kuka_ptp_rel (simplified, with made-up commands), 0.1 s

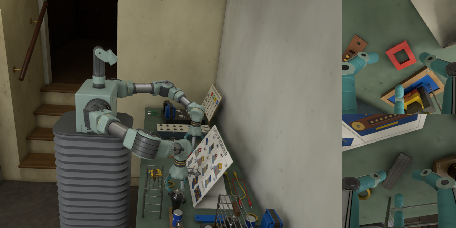R joints 95 53 -117 110 -118 79 -11, 451 -293 902, 0 0 -100, -70 -72 0, 54, tips 0 -35 146, 31 17 146, -31 17 146. L joints 90 24 -109 74 -109 86 -77, 586 156 914, -1 0 -100, -20 -98 0, 83, tips 0 50 146, 43 -25 146, -43 -24 146. Torso joints 418. Base. Camera 288 -1503 1779, 8 93 -36, 100 -5 8

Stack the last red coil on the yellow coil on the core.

R: GRIP(53.9)
L: PTP_REL {A1 -0.07, A2 0.02, A3 -0.04, A4 0.02, A5 -0.01, A6 -0.10, A7 0.06}
L: GRIP(83.4)
